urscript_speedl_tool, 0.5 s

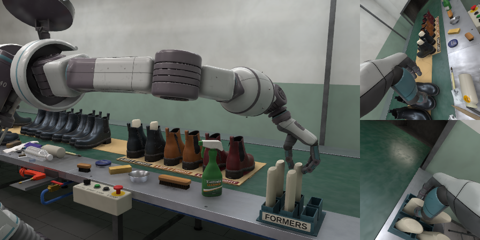R 414 331 1069, -2 99 11, 85 8 -52, 26, tips 22 34 153, 30 80 155, 6 81 155. L -691 191 1841, 2 96 26, -100 1 3, 60, tips 21 -17 153, 30 -98 155, 6 -98 154. Base. Camera 1253, 0 16 99, 100 -1 0

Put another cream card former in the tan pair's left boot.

speedl(in_tool([0.000, 0.002, 0.014, 0.00, 0.00, 0.00]), a=5) # right
rq_move(238) # right
set_thumb([0.002, 0.022, -0.007]) # right
set_index([0.000, -0.015, -0.006]) # right
set_middle([0.000, -0.005, -0.003]) # right
speedl(in_tool([0.000, 0.000, 0.000, 0.00, 0.00, 0.00]), a=5) # left
rq_move(126) # left
set_thumb([0.000, 0.000, 0.000]) # left
set_index([0.000, 0.000, 0.000]) # left
set_middle([0.000, 0.000, 0.000]) # left
set_base([0.000, 0.000, 0.000])
